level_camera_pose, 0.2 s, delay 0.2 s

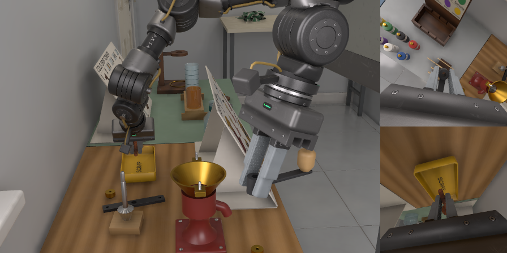R -169 535 1155, -6 84 54, -100 0 -10, 11. L 80 302 532, -32 94 -15, -42 0 91, 23. Base. Camera 618, -1 38 93, 100 3 0
R458634539494584554400500490011 L520575383468594485458500591023 B500500500

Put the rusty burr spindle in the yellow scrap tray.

R458646539494584554400500490000 L520575383468594485458500591000
